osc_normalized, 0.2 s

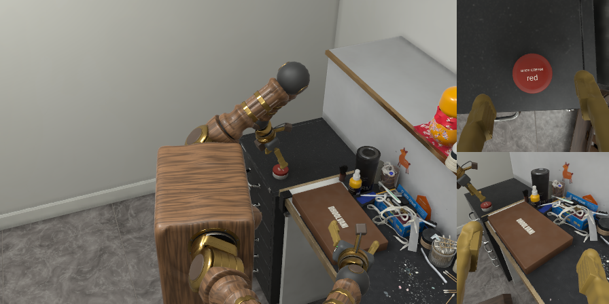R 392 -117 295, 30 90 -32, 86 -40 -32, 100. L 291 468 96, 34 15 -93, 42 -91 1, 85. Camera 21 -997 1286, 5 79 -62, 100 -8 -2

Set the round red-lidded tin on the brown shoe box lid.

[0.000, 0.000, 0.000, 0.000, 0.000, 0.000, -1.00, -0.001, -0.003, -0.008, 0.000, 0.007, 0.008, -0.64]
